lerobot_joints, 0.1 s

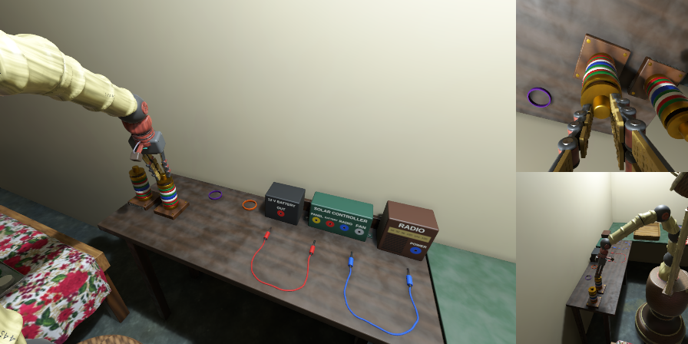R joints -46 3 26 90 0 43 2, 466 450 177, 21 21 -95, -70 72 1, 22. Torso joints 61. Camera 197 -314 630, 60 60 -53, 70 -71 -1
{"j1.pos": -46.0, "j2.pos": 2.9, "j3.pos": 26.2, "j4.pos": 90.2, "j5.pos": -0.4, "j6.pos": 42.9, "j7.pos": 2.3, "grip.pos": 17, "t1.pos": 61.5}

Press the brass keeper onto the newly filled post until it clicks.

{"j1.pos": -46.1, "j2.pos": 2.7, "j3.pos": 26.2, "j4.pos": 90.4, "j5.pos": -0.7, "j6.pos": 42.6, "j7.pos": 2.6, "grip.pos": 34, "t1.pos": 61.6}
